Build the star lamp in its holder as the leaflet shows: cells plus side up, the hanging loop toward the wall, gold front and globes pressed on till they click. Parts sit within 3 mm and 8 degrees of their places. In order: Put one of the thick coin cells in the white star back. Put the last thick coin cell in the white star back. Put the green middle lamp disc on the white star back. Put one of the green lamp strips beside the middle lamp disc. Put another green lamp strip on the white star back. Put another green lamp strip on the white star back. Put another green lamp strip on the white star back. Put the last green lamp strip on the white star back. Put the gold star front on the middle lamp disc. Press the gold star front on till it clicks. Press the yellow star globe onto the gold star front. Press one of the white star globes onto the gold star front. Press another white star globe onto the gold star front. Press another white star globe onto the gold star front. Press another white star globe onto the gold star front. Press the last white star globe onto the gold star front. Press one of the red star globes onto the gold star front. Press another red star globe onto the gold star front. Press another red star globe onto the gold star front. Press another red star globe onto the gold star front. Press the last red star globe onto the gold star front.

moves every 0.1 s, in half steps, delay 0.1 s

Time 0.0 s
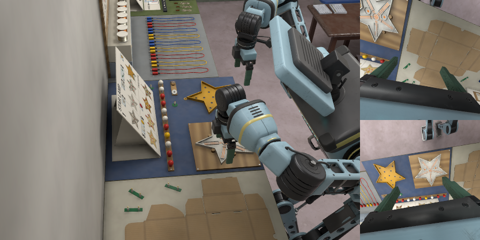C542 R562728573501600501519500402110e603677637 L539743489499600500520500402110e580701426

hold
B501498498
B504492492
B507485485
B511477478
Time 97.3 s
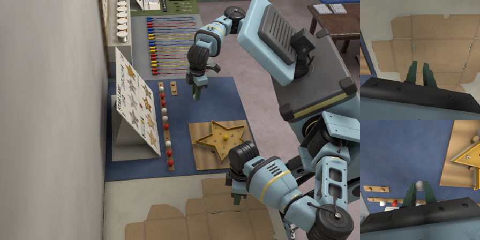C542 R525782601499600500539500408021e562723669 L551777464501600500488500401016e600728405

R568502416
R568500416500502500500
R568500416
R569500414498502499500e456488433
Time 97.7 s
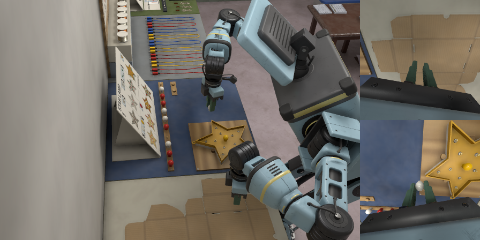C542 R540782583499600500537501407021e553721659 L551777464501600500488500401016e600728405

R568502416e458486427
R567504417498502499500e459486418
R560518427
R549530439500502500500
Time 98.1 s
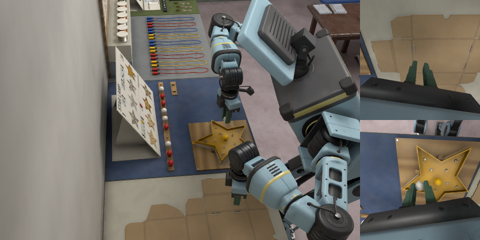C542 R555784566499600500536500407021e545719642 L551777464501600500488500401016e600728405

R528538466
R511534488
R501520498
hold
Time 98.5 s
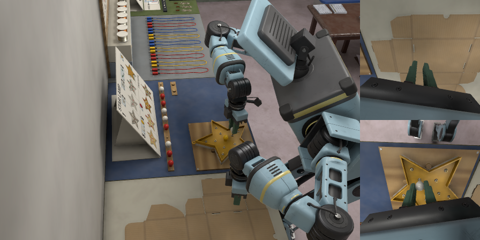C542 R559790561499600500536500407021e542723635 L551777464500600500488500401016e600728405

hold
hold
R501508503
R501516503
R501516503
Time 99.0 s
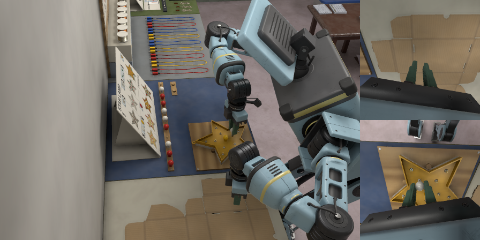C542 R559792562499600500536500407021e542724636 L551777464500600500488500401016e600728405

R499514502
R500514500
R500514500
R500516500
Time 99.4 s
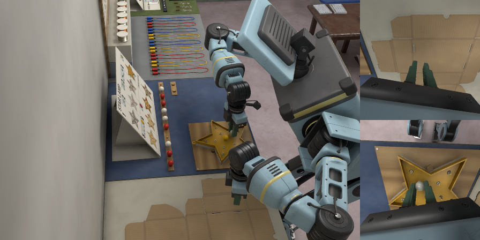C542 R559794562499600500536500407021e542725636 L551777464500600500488500401016e600728405

R500520500
R500520500
R500518500
R500510500
R500502500
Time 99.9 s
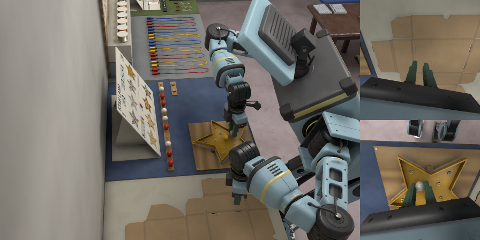C542 R559794562499600500536500407021e542726636 L551777464500600500488500401016e600728405

R500500500
hold
hold
R500500500500500500510
R500500500500500500508
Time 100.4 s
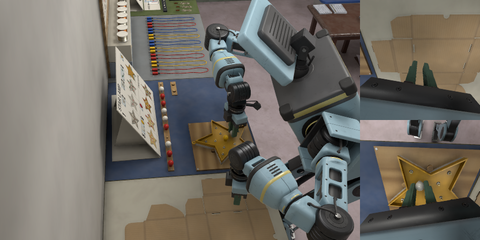C542 R559794562499600500536500407025e542726636 L551777464500600500488500401016e600728405

hold
hold
R500484500
R499458502e505470503
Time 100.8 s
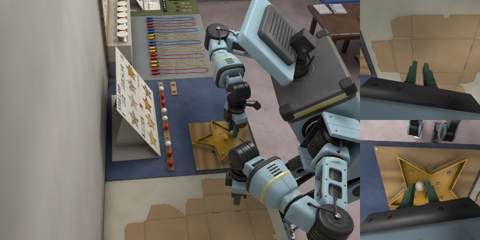C542 R559793562499600500536500407029e542725636 L551777464500600500488500401016e600728405

R478448514e515462525
R444458532
R417476547499502497506
R405492556
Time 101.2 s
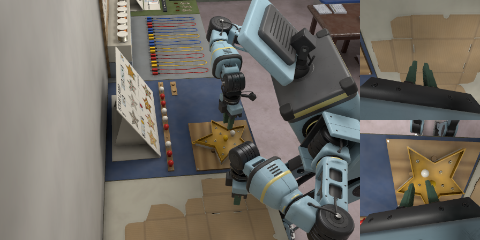C542 R548785567500600500535500406029e546720644 L551777464500600500488500401016e600728405

R403498557500500500500
R403500557
R403500557e516504530
R403502557e510502517
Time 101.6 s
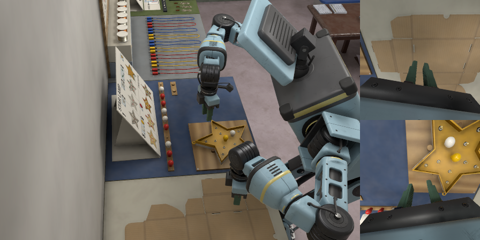C542 R527784579500600499535499406035e550723653 L551777464500600500488500401016e600728405

R403502557e504506508
R403500557e501508503
R403500557e496504495
R402500554
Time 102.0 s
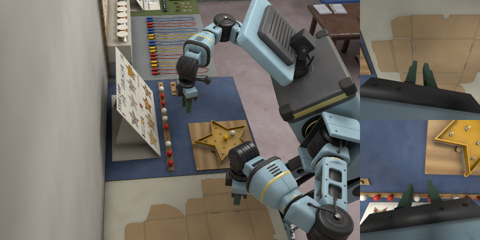C542 R506785592501600500535499406035e550724654 L551777464500600500488500401016e600728405

R407508550
R417520547
R437528535502500501500
R470534516
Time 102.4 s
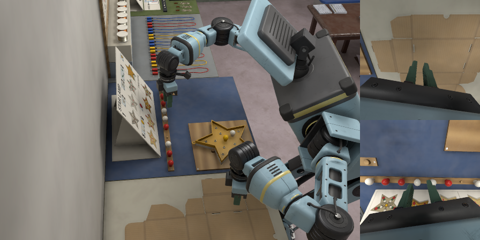C542 R488788601501600500535499406035e547727650 L551777464501600500488500401016e600728405

R491530503
hold
hold
R501500498
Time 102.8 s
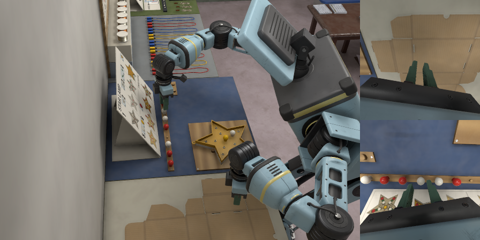C542 R487792602500600500535500406035e547729649 L551777464500600500488500401016e600728405

hold
R500508500
R501524498
R501534498
R501532498e498506496
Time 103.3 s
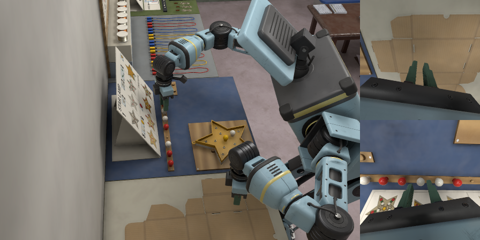C542 R487795602500600500535500406035e547732649 L551777464500600500488500401016e600728405

R500522500e498500496
R500510500e500504500
hold
hold
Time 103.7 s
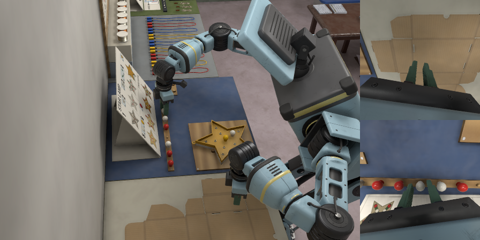C542 R487799601500600500535500406035e547732649 L551777464501600500488500401016e600728405

R500498500500500500475
hold
hold
hold
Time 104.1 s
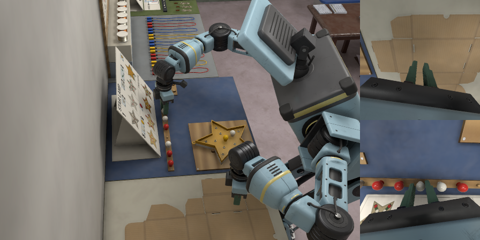C542 R488799601500600500535500406021e547732649 L551777464500600500488500401016e600728405

hold
hold
R500486500
R500458500
R511432491
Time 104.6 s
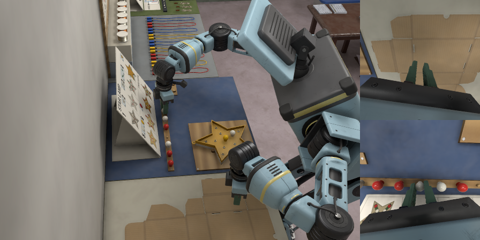C542 R487797601500600500535500406021e547731649 L551777464501600500488500401016e600728405

R533420477
R557436459e511460512
R576464443e507470507
R587490436e505484506
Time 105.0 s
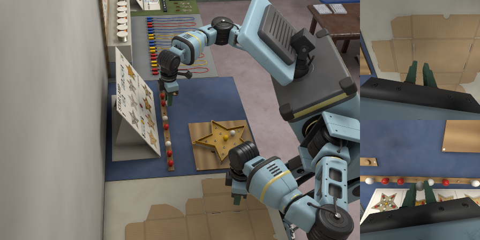C542 R496783595499600500535500406021e549723652 L551777464500600500488500401016e600728405

R591500434
R591500431
R591502431
R591502431e488492475
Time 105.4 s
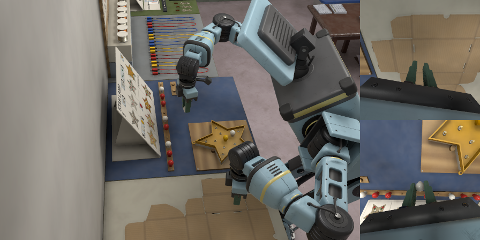C542 R516782581499600500535501406021e548722650 L551777464501600500488500401016e600728405

R593502433e485490468
R593500433e483490461
R590500433e481486453
R591500431
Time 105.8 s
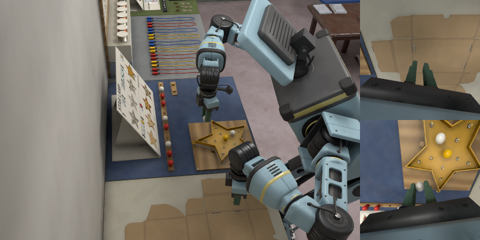C542 R536782567500600500535500406021e545719641 L551777464501600500488500401016e600728405

R591500431
R586508435498498499500
R575524444
R556536461
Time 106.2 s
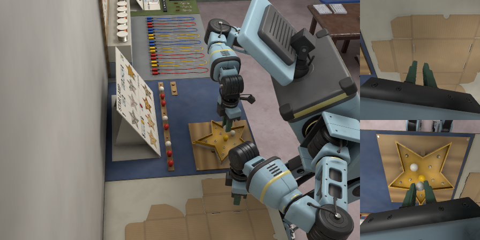C542 R555783553500600500536500407021e540719627 L551777464501600500488500401016e600728405

R527538482
R506530495
hold
hold
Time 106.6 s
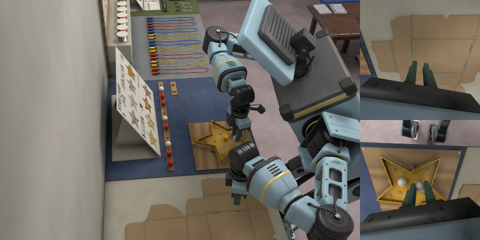C542 R560790550500600500536500407021e539722623 L551777464501600500488500401016e600728405

hold
hold
R501508503e501494498
R501518503e501500496
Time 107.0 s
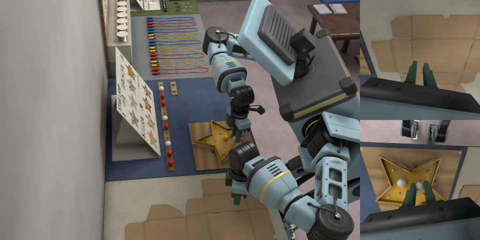C542 R560791550500600500536500407021e539722623 L551777464500600500488500401016e600728405

R502518501e498512499
R500516500e498512499
R500514500
R500512500
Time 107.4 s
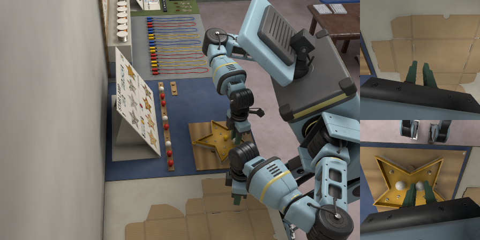C542 R560794550500600500536500407021e539724622 L551777464500600500488500401016e600728405

R500516500
R500520500
R499520502
R499518502
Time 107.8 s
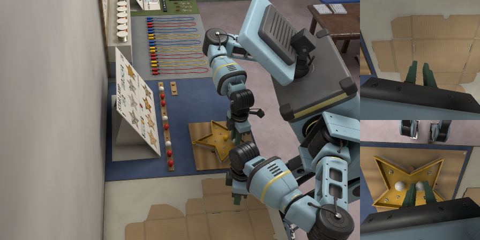C542 R560794550500600499536500407021e539724622 L551777464500600500488500401016e600728405

R499510502
R499502502
R500500500
hold
hold
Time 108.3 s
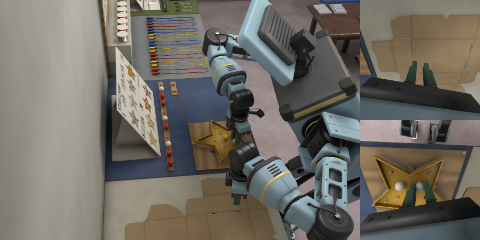C542 R560794550500600500536500407021e539724622 L551777464501600500488500401016e600728405

R500500500501500498510
R499500502501500498508
R500500500500500500500
hold
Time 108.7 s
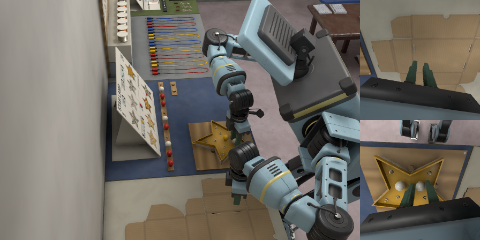C542 R560794550500600500536500407029e539724622 L551777464500600500488500401016e600728405

R500484500
R499458502
R484446520
R458458551
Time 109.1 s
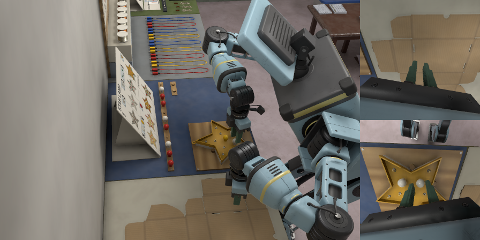C542 R559787551500600500536500407029e540720625 L551777464500600500488500401016e600728405

R438476576500500500506
R431492586e531498592
R428498587
R428500587
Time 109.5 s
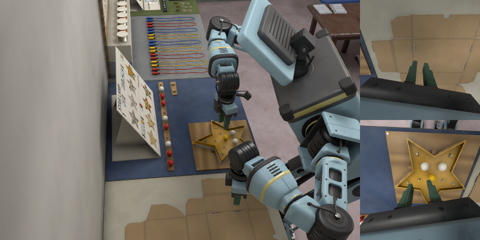C542 R545784568500600500536499407035e546720645 L551777464500600500488500401016e600728405

R428502587
R428502587
R427500588e536506554
R427500588e533504544
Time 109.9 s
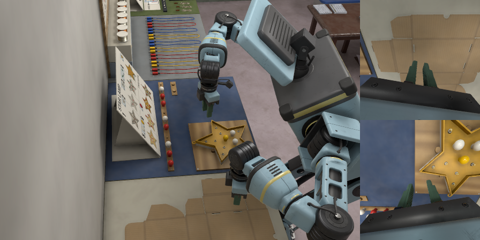C542 R529785587501600500536499407035e554722660 L551777464500600500488500401016e600728405

R428498587e530502538
R428500587
R428500587502502501500
R429500585
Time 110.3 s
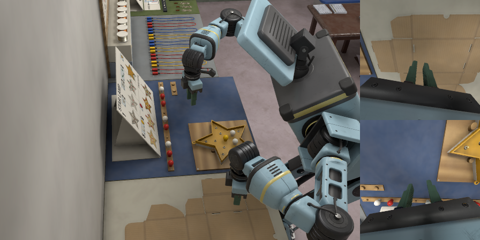C542 R513785605501600500536500407035e559724667 L551777464500600500488500401016e600728405

R428500587
R428500587e505502506
R428502587e498498499
R428500587
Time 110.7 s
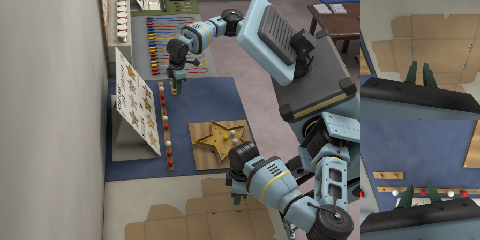C542 R497785624501600500535500406035e560725668 L551777464500600500488500401016e600729405

R431506583
R437516573
R454528553
R476534525
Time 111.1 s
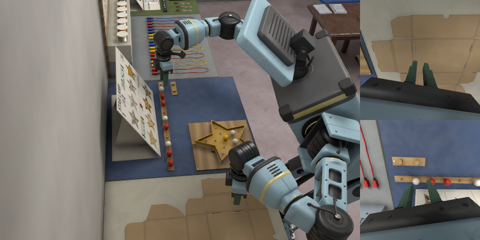C542 R484788640501600500535500406035e557728664 L551777464500600500488500401016e600729405

R492530504
hold
hold
hold
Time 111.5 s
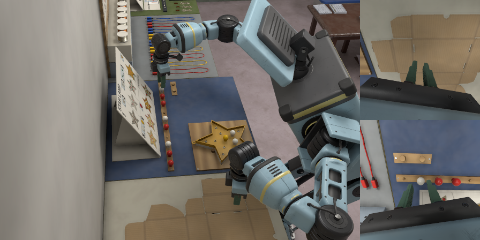C542 R483792640500600500535500406035e556730664 L551777464500600500488500401016e600729405

hold
R499516497
R499532497
R501536498
R500530500499500502500e500506500
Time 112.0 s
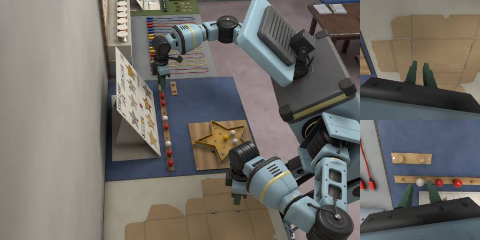C542 R483796640500600500535500406035e556732664 L551777464501600500488500401016e600729405

R500518500
hold
hold
R500500500500500500475
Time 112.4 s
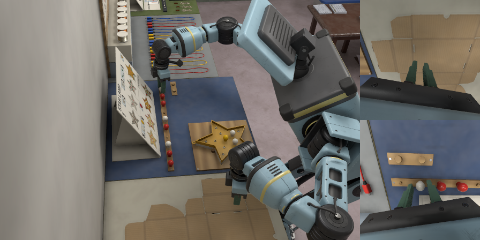C542 R483799640500600500535500406035e556732664 L551777464501600500488500401016e600728405

hold
hold
hold
R500494500
